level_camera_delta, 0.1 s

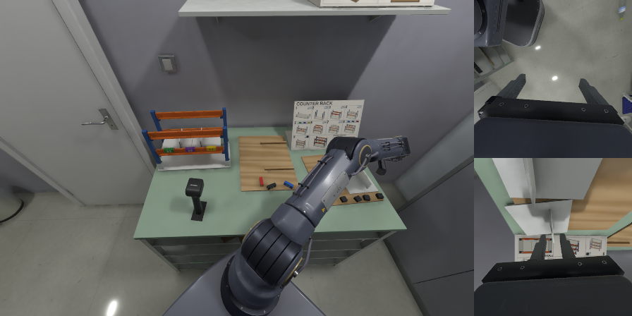R 549 663 609, -15 81 57, -97 0 -25, 27. L -397 490 -307, 0 100 0, -43 0 -91, 110. Base. Head -45 48. Camera 743, 0 75 67, 100 0 0

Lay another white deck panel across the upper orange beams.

R499508506 L500500500500500500500 B500500500 E501500
